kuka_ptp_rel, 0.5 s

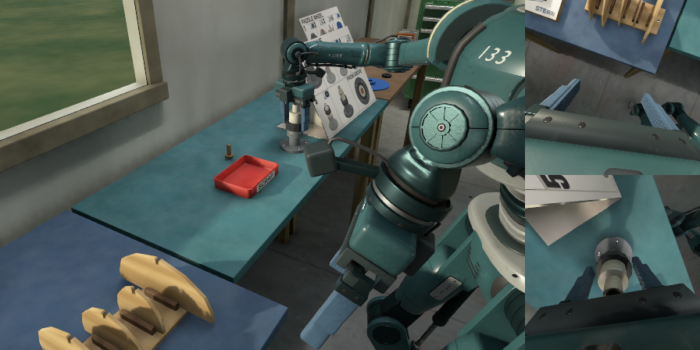R joints 38 67 -36 99 -109 100 153, 417 -429 79, -5 -5 -100, -75 67 1, 68. L joints 27 118 -24 141 -87 56 28, 334 353 221, 41 2 -91, -24 -96 -13, 110. Torso joints 428. Base. Camera 363 655 538, 12 -85 -51, -99 -14 -1

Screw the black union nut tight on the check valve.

R: PTP_REL {A1 0.42, A2 3.79, A3 -3.15, A4 3.33, A5 0.72, A6 -5.99, A7 -54.66}
L: PTP_REL {A1 -0.07, A2 -0.05, A3 0.07, A4 -0.04, A5 -0.01, A6 0.04, A7 0.01}
